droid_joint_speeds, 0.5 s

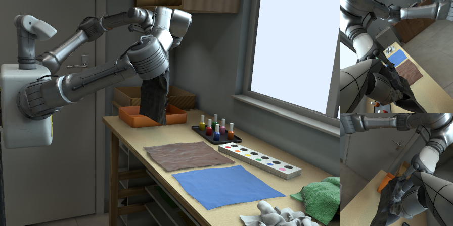R joints 105 62 -62 97 133 -75 -25, 571 -88 309, 0 2 -100, -1 100 2, 0, tips 17 40 135, 25 54 136, 7 54 137, -12 52 131. L joints 115 56 -76 95 137 -66 -24, 570 20 308, 0 -2 -100, -1 100 -2, 0, tips 17 -42 135, 26 -55 136, 6 -54 137, -11 -51 132. Torso joints 530. Base. Camera -11 -1473 517, 40 88 -25, 91 -40 5

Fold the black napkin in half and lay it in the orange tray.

[-0.09, -0.15, -0.02, -0.26, -0.04, 0.03, -0.20, 1.00, 0.000, 0.000, 0.000, 0.000, 0.000, 0.000, 0.000, 0.000, 0.000, 0.000, 0.000, 0.000, -0.13, -0.06, -0.01, -0.22, 0.00, 0.01, -0.22, 1.00, 0.000, 0.000, 0.000, 0.000, 0.000, 0.000, 0.000, 0.000, 0.000, 0.000, 0.000, 0.000, 0.000, 0.000, 0.000, 0.000]
